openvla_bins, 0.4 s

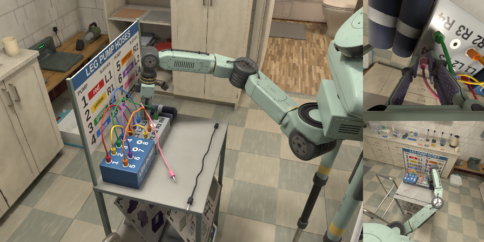R -155 -41 1328, -15 80 58, 14 60 -78, 21. Camera 858, -1 -80 -60

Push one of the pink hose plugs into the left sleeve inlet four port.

129 126 127 127 124 134 46
